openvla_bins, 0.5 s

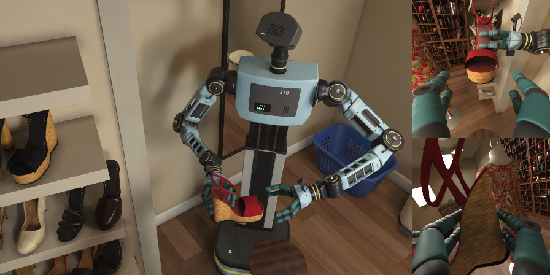R 50 237 1424, 15 65 -74, -94 33 11, 47, tips 18 -32 130, 19 31 131, -19 41 131, -19 -40 131. L 247 242 1463, -95 30 5, -17 -65 74, 106, tips 19 61 131, 19 -61 131, -19 -61 131, -19 61 131. Camera 2304, 1 -75 -66

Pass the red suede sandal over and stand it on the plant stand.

128 128 128 128 128 128 73 128 128 128 128 128 128 128 128 128 128 128 128 75 135 123 128 131 126 242 128 128 128 128 128 128 128 128 128 128 128 128
